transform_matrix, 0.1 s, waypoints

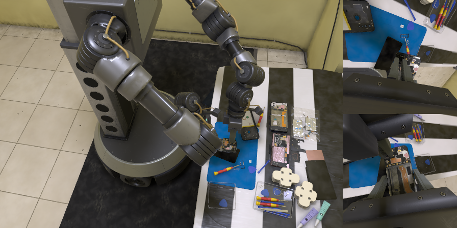R 395 -212 125, 54 -27 -79, 3 -94 34, 72. L 463 -186 124, 0 -34 -94, 3 -94 34, 9. Camera 418 -799 1203, -17 53 -83, 98 20 -7
right matrix: 0.839 0.035 0.544 0.395 0.214 -0.939 -0.270 -0.212 0.501 0.342 -0.795 0.125; gripper: 0.072
left matrix: 1.000 0.026 0.000 0.463 0.025 -0.940 -0.340 -0.186 -0.009 0.340 -0.940 0.124; gripper: 0.009

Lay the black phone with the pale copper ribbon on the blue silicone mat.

right matrix: 0.839 0.036 0.542 0.394 0.211 -0.941 -0.264 -0.212 0.501 0.336 -0.798 0.124; gripper: 0.062
left matrix: 1.000 0.024 0.009 0.465 0.025 -0.940 -0.340 -0.173 0.000 0.340 -0.940 0.146; gripper: 0.000
